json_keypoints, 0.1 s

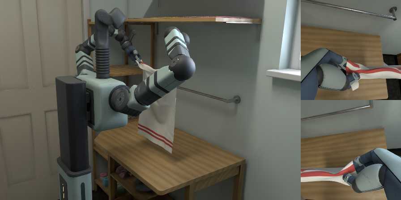R 356 -118 517, -18 84 -51, 74 -22 -63, 0, tips 12 40 101, 17 47 104, 4 48 104, -11 44 102. L 352 155 520, -18 -84 -50, -74 -22 63, 0, tips 14 -40 102, 18 -49 106, 3 -38 103, -10 -38 102. Base. Camera -530 -1229 726, 55 80 -25, 82 -57 1
{"right": {"points": [377.4, -219.0, 577.9, 348.4, -115.8, 523.1, 363.2, -120.3, 510.5], "thumb": [12.5, 39.7, 100.9], "index": [17.2, 47.5, 104.3], "middle": [3.8, 48.0, 103.9], "ring": [-10.5, 44.4, 102.2]}, "left": {"points": [373.6, 256.0, 580.5, 344.1, 152.5, 526.3, 358.9, 156.8, 513.7], "thumb": [14.1, -40.0, 102.2], "index": [17.7, -48.6, 105.7], "middle": [2.7, -37.5, 103.4], "ring": [-10.5, -37.9, 102.4]}, "base": [0.0, 0.0, 0.000]}

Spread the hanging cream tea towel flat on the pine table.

{"right": {"points": [377.6, -219.1, 577.9, 348.5, -115.9, 523.1, 363.4, -120.3, 510.5], "thumb": [14.9, 51.1, 95.2], "index": [16.9, 37.7, 100.2], "middle": [3.6, 45.0, 102.6], "ring": [-10.6, 44.8, 102.2]}, "left": {"points": [373.5, 256.0, 580.5, 344.0, 152.5, 526.4, 358.9, 156.9, 513.7], "thumb": [15.1, -54.9, 94.4], "index": [16.7, -35.5, 100.2], "middle": [3.8, -34.5, 101.6], "ring": [-10.5, -37.8, 102.4]}, "base": [0.0, 0.1, 0.000]}
